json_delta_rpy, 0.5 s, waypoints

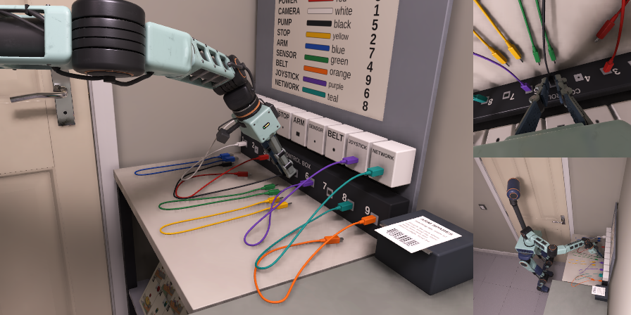R 770 32 59, 57 0 -82, 0 100 0, 18. Base. Camera 249 -744 405, 42 84 -33, 90 -44 1

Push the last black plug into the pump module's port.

{"arm": {"position": {"x": -13.7, "y": -0.6, "z": 20.3}, "rotation": {"roll": 0.0, "pitch": 0.1, "yaw": 0.0}}, "base": {"forward": -0.1, "left": 0.0, "turn_left": 0.0}}
